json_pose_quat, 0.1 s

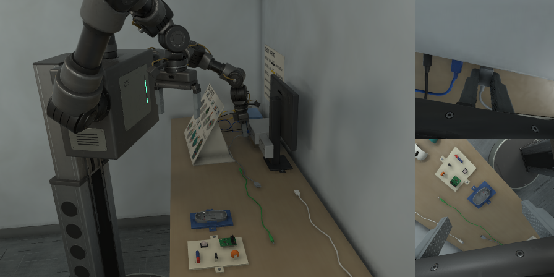R 304 -98 412, 0 0 -100, -97 23 0, 110. L 371 683 52, 11 3 -99, 32 -95 0, 19. Base. Camera 662 -1139 755, -24 90 -37, 97 24 -4
{"right": {"position": [0.304, -0.098, 0.412], "rotation": [0.002, 0.619, -0.786, 0.001], "gripper": 0.110}, "left": {"position": [0.371, 0.683, 0.052], "rotation": [0.007, -0.985, -0.161, -0.058], "gripper": 0.019}, "base": [0.000, 0.000, 0.000]}

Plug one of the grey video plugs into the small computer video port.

{"right": {"position": [0.305, -0.098, 0.412]}, "left": {"position": [0.377, 0.685, 0.051], "gripper": 0.001}}
